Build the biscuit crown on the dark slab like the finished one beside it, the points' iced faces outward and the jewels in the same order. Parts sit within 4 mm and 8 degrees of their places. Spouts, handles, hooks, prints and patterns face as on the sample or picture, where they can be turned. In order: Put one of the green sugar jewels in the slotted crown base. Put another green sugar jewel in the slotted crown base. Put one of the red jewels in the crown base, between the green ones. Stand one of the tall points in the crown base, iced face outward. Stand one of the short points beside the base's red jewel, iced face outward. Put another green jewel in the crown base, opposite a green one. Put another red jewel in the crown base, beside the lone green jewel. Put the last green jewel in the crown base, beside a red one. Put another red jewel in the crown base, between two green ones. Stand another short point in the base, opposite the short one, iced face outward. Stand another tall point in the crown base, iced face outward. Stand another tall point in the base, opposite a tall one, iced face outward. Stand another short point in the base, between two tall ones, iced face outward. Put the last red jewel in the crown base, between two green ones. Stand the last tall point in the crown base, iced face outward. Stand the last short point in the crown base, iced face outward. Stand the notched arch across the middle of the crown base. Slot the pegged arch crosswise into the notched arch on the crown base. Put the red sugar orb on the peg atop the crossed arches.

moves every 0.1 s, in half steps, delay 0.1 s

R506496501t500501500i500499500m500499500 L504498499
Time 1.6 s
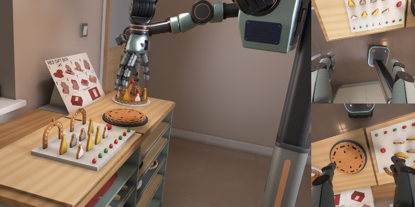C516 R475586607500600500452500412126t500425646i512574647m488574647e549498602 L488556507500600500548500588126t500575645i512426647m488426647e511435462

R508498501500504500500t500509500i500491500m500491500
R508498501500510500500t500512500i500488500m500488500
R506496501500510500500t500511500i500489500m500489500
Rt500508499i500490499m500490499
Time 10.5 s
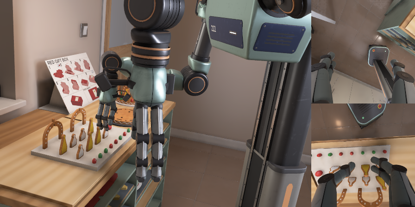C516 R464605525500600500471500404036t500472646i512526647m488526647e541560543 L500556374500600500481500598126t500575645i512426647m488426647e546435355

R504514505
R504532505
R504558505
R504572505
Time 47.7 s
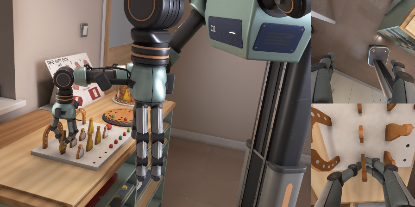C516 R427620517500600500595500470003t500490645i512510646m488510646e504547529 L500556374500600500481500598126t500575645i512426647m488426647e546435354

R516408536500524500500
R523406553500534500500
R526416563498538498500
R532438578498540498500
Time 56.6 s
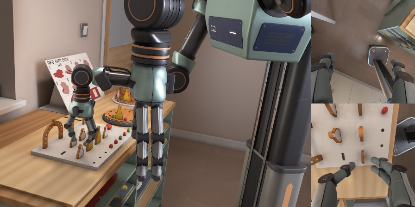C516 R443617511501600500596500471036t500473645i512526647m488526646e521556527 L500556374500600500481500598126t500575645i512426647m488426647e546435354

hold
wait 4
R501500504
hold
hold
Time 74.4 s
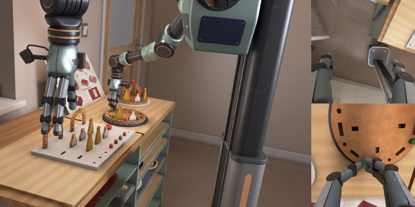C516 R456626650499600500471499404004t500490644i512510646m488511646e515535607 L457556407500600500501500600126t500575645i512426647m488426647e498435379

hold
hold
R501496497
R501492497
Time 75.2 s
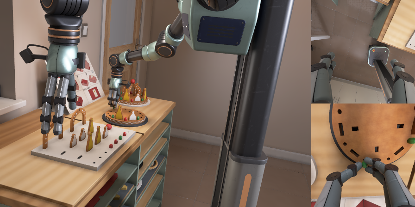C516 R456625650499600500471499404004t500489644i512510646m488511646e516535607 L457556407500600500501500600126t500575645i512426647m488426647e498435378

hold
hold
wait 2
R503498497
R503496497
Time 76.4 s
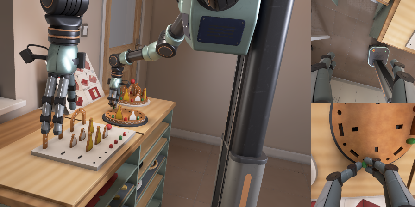C516 R456625650499600500471499404004t500489644i512510646m488511646e517535607 L457556407500600500501500600126t500575645i512426647m488426647e498435378

R501504497
R501508497
R502508499
R502508499
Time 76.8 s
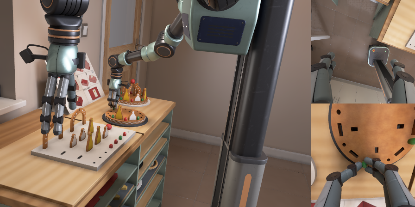C516 R456626650500600500471500404004t500489644i512510646m488511646e515535606 L457556407500600500501500600126t500575645i512426647m488426647e498435378

R502508499
R504510499
R504506499
R501502497
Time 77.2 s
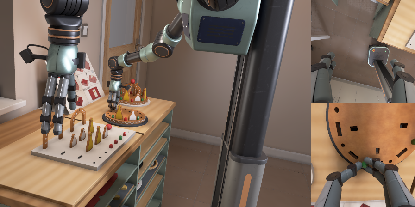C516 R456628650500600500471500404004t500489644i512510646m488511646e513535605 L457556407500600500501500600126t500575645i512426647m488426647e498435378

hold
hold
hold
R502498499t500503499i500497499m500497499
Rt500501500i500499500m500499500
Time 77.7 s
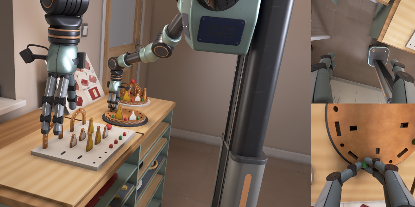C516 R456629650500600500471500404004t500489644i512510646m488511646e512535605 L457556407500600500501500600126t500575645i512426647m488426647e498435378

Rt500498500i500502500m500502500
R504498499t500497500i500503500m500503500
Rt500496500i500504500m500504500
Rt500492500i500510500m500509500
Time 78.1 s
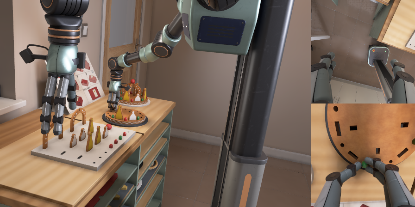C516 R456629650500600500471500404008t500487645i512512646m488512646e512535605 L457556407500600500501500600126t500575645i512426647m488426647e498435378

R502488499t500488500i500514500m500514500
R502476499i500511500m500511500
R504454494t500493501
R507434485
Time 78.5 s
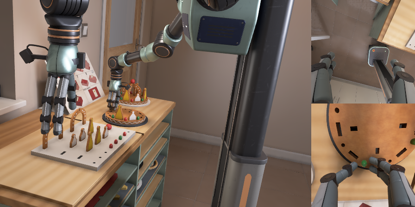C516 R456627650500600500471500404030t500477645i512523646m488524646e514535606 L457556407500600500501500600126t500575645i512426647m488426647e498435378

R511424468
R515424449t500499500
R522436428
R526450409
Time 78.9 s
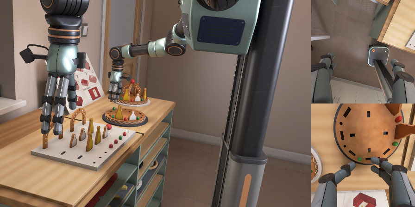C516 R458613644500600501471501404035t500473646i512526646m488526646e528532613 L457556407500600500501500600126t500575645i512426647m488426647e498435378

R530470397
R531486390
R533498387
R532500386
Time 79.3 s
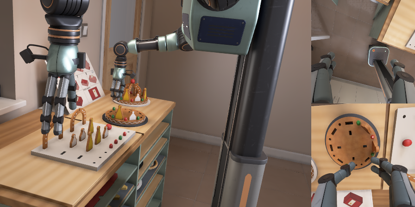C516 R464606624500600501471501404036t500473645i512526646m488526646e540527617 L457556407500600500501500600126t500575645i512426647m488426647e498435379

R534500385
R534502387
R533506389
R531512390
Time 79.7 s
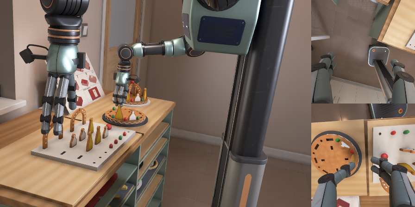C516 R470607601500600500471500404036t500473645i512526646m488526646e548533612 L457556407500600500501500600126t500575645i512426647m488426647e498435379

R529528400
R529546406
R523560425
R518564444
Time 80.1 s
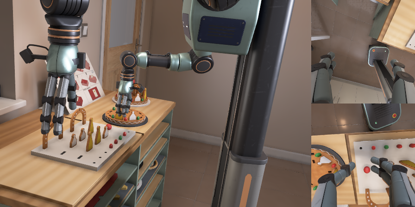C516 R476613580500600500471500404036t500473645i512526646m488526646e555548591 L457556407500600500501500600126t500575645i512426647m488426647e498435379

R511552468
R507536485
R503518497
R501508502
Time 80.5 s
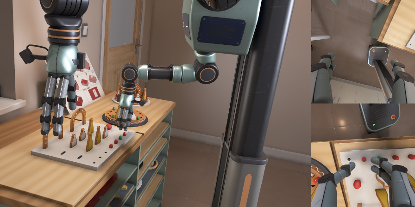C516 R478623571500600500471500404036t500473645i512526646m488526646e557554577 L457556407500600500501500600126t500575645i512426647m488426647e498435379

hold
hold
hold
R502508499t500507500i500494500m500494500
R503518501t500512500i500489500m500489500
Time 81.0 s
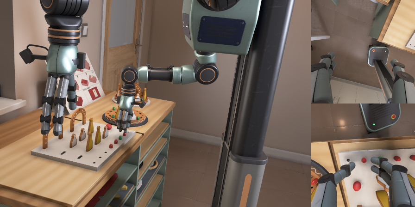C516 R478625571500600500471500404036t500473645i512526646m488526646e557555576 L457556407500600500501500600126t500575645i512426647m488426647e498435379

R503526501t500512500i500489500m500489500
R503526501t500510500i500489500m500489500
R501518502t500503499i500498500m500498500
R501510502t500503500i500498500m500498500
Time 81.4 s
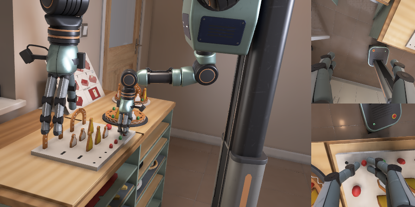C516 R478629571500600500471500404013t500485645i512515646m488515646e556555574 L457556407500600500501500600126t500575645i512426647m488426647e498435379

hold
Rt500505499i500497499m500497499
Rt500508497i500494498m500494498
Rt500508497i500494498m500494498
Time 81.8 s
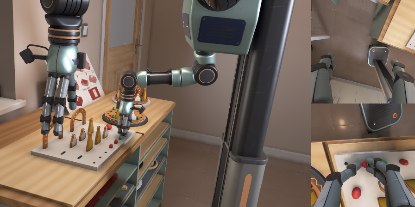C516 R478630572500600500471500404009t500487645i512513646m488513646e556555574 L457556407500600500501500600126t500575645i512426647m488426647e498435379

Ri500494498
R502498499
R502490499
R503478501
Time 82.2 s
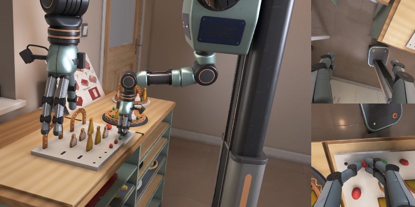C516 R478631572500600500471500404005t500489645i512512646m488511646e556556574 L457556407500600500501500600126t500575645i512426647m488426647e498435379

R502456506
R501438515
R499422532
R497420555
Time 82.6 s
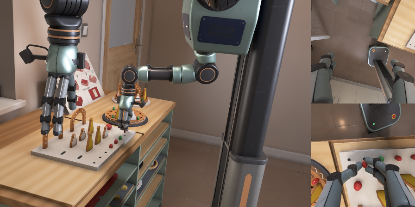C516 R478623573500600500471500404005t500490645i512512646m488511646e557554578 L457556407500600500501500600126t500575645i512426647m488426647e498435379

R495430577
R494448592
R494468605
R493484612
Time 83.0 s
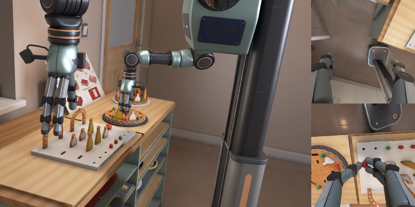C516 R477609587500600500471500404005t500490645i512512646m488511646e554540603 L457556407500600500501500600126t500575645i512426647m488426647e498435379

R492494616
R492496616
R494498615
R492498616
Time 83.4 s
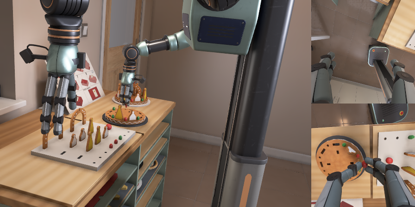C516 R475607610500600500471500404005t500490645i512512646m488511646e549520621 L457556407500600500501500600126t500575645i512426647m488426647e498435379

R492500616
R492502616
R494514609
R493528601
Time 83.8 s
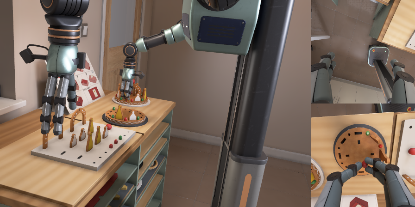C516 R473607635500600500471500404005t500490645i512512646m488511646e544514625 L457556407500600500501500600126t500575645i512426647m488426647e498435379

R494550588
R497564572
R499562548
R500548528
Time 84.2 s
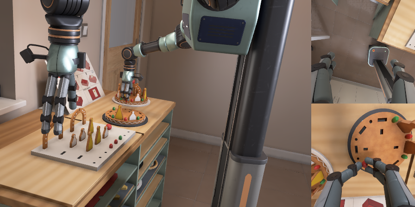C516 R472617654500600499471499404005t500490645i512512646m488511646e535526618 L457556407500600500501500600126t500575645i512426647m488426647e498435379

R500528511
R501512502
hold
hold
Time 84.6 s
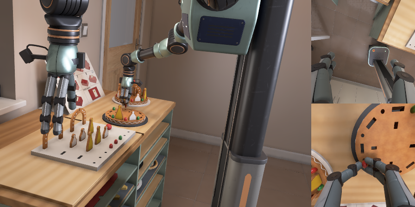C516 R471624658500600500471500404005t500490645i512512646m488511646e528531614 L457556407500600500501500600126t500575645i512426647m488426647e498435379

hold
hold
R502500499
R502502499
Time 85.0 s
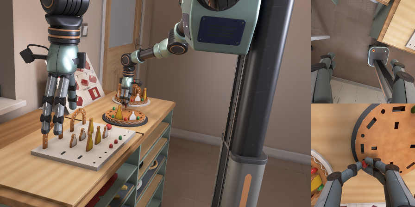C516 R471624658500600500471500404005t500490645i512512646m488511646e528531614 L457556407500600500501500600126t500575645i512426647m488426647e498435379

R502506499
R500504500
R500502500
R502502499
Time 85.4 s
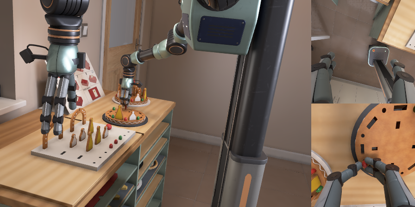C516 R471625658500600500471500404005t500490645i512512646m488511646e527532613 L457556407500600500501500600126t500575645i512426647m488426647e498435379

R502508499
R502508499
R502510499
R502510499
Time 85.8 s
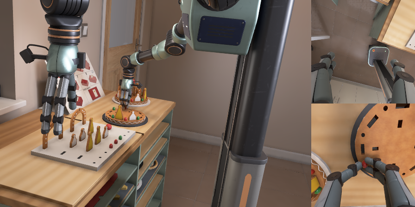C516 R471627658500600500471500404005t500490645i512512646m488511646e526533612 L457556407500600500501500600126t500575645i512426647m488426647e498435379

R501508497
hold
R502500499
hold
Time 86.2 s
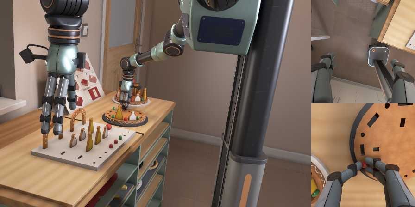C516 R471629658500600500471500404005t500490645i512512646m488511646e524533611 L457556407500600500501500600126t500575645i512426647m488426647e498435379

hold
Rt500504498i500496499
Rt500501500i500499500m500499500
Rt500499500i500501500m500501500
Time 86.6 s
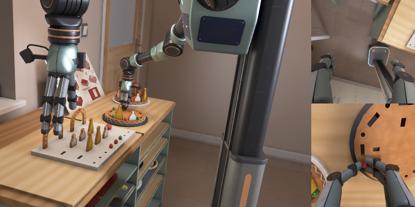C516 R471629658500600500471500404005t500489645i512512646m488511646e524533611 L457556407500600500501500600126t500575645i512426647m488426647e498435379

Rt500498500i500502500m500502500
R504500499t500497500i500503500m500504500
R502498499t500496500i500504500m500505500
R502488499t500487500i500514500m500514500
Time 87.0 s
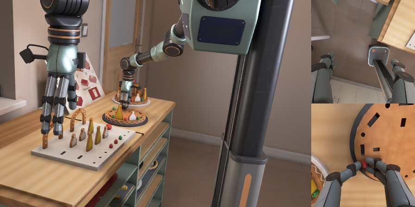C516 R471629658500600500471500404010t500487645i512514646m488514646e524533611 L457556407500600500501500600126t500575645i512426647m488426647e498435379

R502476499t500487500i500516500
R504454494i500510501m500508501
R503434484i500503501
R504420464
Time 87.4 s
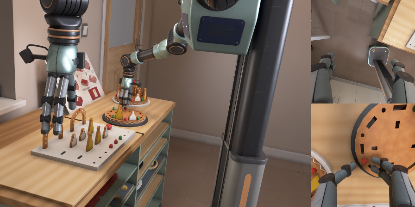C516 R471623657500600500471500404035t500474645i512527646m488526646e528532613 L457556407500600500501500600126t500575645i512426647m488426647e498435379

R504420441
R505432417
R505450400
R505474389
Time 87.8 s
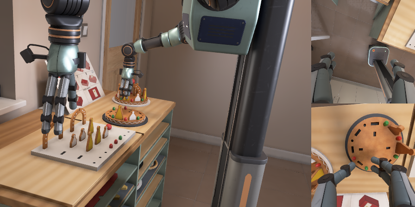C516 R472609645500600501471501404035t500473645i512526647m488526647e540519622 L457556407500600500501500600126t500575645i512426647m488426647e498435379

R507488382
R507498382
R507500382
R507500382
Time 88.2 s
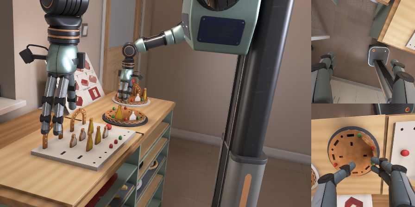C516 R472607621500600501471501404035t500473645i512526647m488526647e546516624 L457556407500600500501500600126t500575645i512426647m488426647e498435379

R505500383
R505500383
R505500383t500500501
R506502380
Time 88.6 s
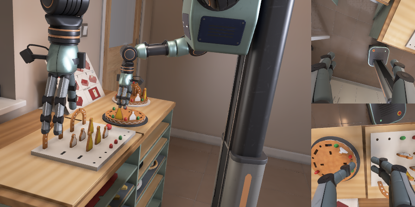C516 R473607597500600500471500404035t500473645i512526647m488526647e550531613 L457556407500600500501500600126t500575645i512426647m488426647e498435379

R507508382
R506520391
R507536399
R506556414
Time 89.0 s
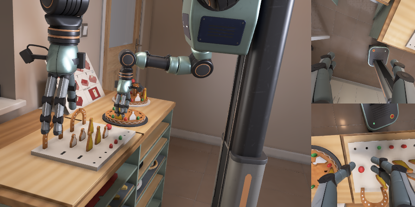C516 R474610573500600500471500404035t500473646i512526647m488526647e553550588 L457556407500600500501500600126t500575645i512426647m488426647e498435379

R504564432
R504560454
R502544478
R502526493
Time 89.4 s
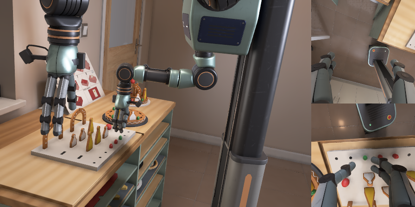C516 R475622561500600500471500404035t500473646i512526647m488526647e554558564 L457556407500600500501500600126t500575645i512426647m488426647e498435379

R502512499
hold
hold
hold
hold
